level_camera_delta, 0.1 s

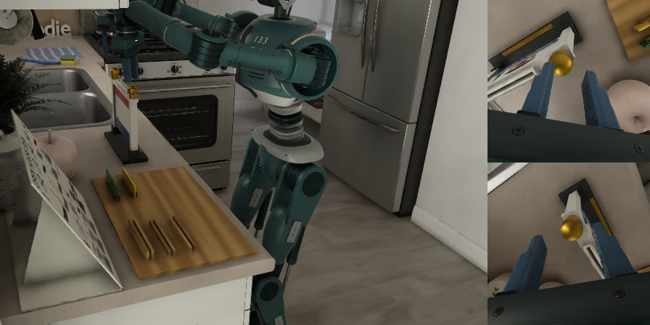R -396 410 1766, -5 100 2, 99 5 14, 50. L -301 423 1544, 5 100 5, -29 6 -96, 30. Base. Camera 696, 2 40 92, 100 -6 0

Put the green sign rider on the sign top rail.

R500494522509470514500 L501509472511471490495
